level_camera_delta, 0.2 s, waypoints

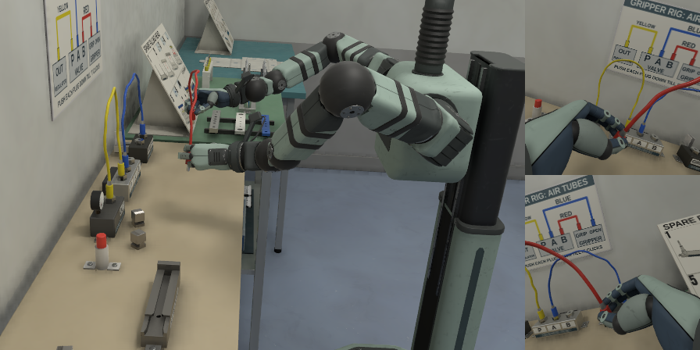R -153 483 1572, -41 37 -83, -91 -18 37, 8, tips 13 29 104, 19 49 105, 5 50 105, -8 36 47. L -126 482 1251, -52 36 77, 85 12 51, 8, tips 12 -27 105, 21 -45 106, 6 -49 106, -8 -36 47. Base. Camera 621, 3 39 92, 100 -7 0

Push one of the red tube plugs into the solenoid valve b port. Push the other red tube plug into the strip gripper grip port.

R492500497484511501492t502519493i499491497m499491496r500500500 L485499535515491505492t502482494i497509496m499508496r500500500 B500500500
